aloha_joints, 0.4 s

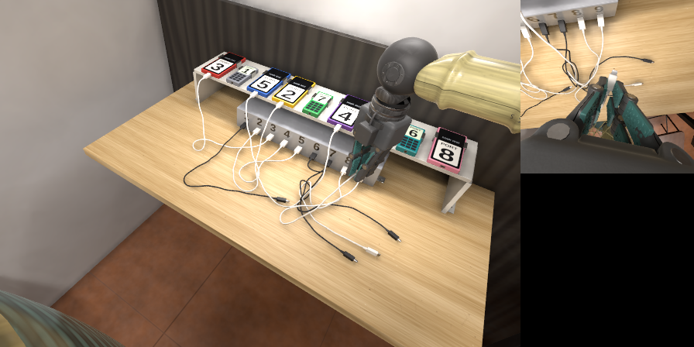R joints 124 65 56 120 101 81 -84, 618 -342 983, -1 0 -100, -73 -69 1, 11. Torso joints 614. Camera 145 -172 1427, 68 7 -73, 16 -98 6
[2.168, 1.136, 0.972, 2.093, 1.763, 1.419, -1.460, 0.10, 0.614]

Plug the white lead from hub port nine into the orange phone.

[2.068, 1.056, 1.003, 1.893, 1.753, 1.376, -1.984, 0.00, 0.614]
